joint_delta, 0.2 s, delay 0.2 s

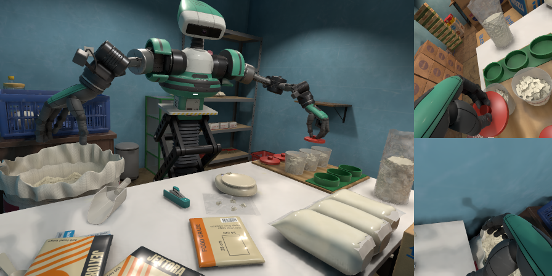R joints 82 53 -69 53 41 -102 119, 554 -588 932, 15 -9 -98, -53 -85 0, 85, tips 15 -3 124, 21 97 126, 4 97 126, -13 98 122, -27 94 107. L joints 39 74 -39 111 45 -68 58, 514 374 884, -2 -1 -100, -93 -36 2, 13, tips 15 -34 124, 24 -60 125, 6 -63 125, -10 -41 57, -22 -42 51. Torso joints 245. Base. Camera 1207 -572 1083, -85 49 -22, 48 87 7

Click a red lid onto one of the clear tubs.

R500501500502500499501501t500500501i500500500m500500500r500500500l500503499 L554409494392477486431487t502476491i498512496m500512495r499499499l500500500 B500500500
